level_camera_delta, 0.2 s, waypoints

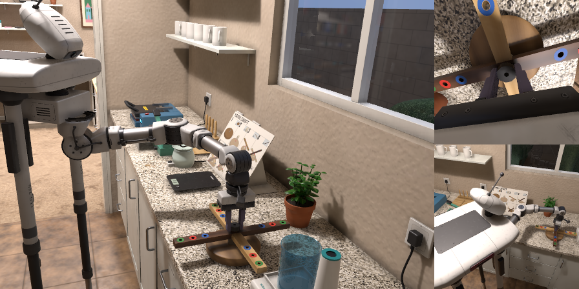R 82 654 1099, 0 100 0, -95 0 -31, 31. Base. Camera 1626, 1 33 95, 100 -4 0

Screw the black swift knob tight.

R501501502500553500469 B500500500
